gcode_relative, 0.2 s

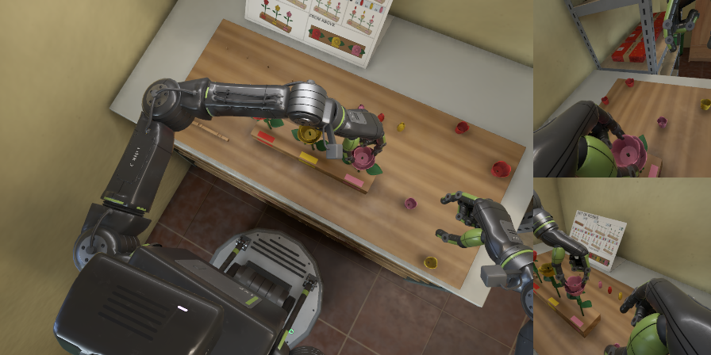R 420 -316 276, -9 53 -84, 95 29 8, 31, tips 14 15 125, 15 78 125, 6 43 74, -10 41 66, -22 39 60. L 480 -126 215, -24 -23 -94, -71 71 1, 23, tips 15 -19 124, 15 -70 125, 7 -44 70, -10 -41 62, -21 -39 56. Base. Camera 231 -142 1017, 12 22 -97, 49 -86 -14

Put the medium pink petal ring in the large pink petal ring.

T1 G91 G1 X0.0 Y0.0 Z0.0 A0.0 B0.0 C0.0 S30.3
T2 G91 G1 X0.5 Y0.5 Z-5.4 A0.0 B0.0 C0.0 S7.6
T2 M100 (thumb) -0.3 1.6 1.0
T2 M100 (index) 0.5 -1.8 0.7
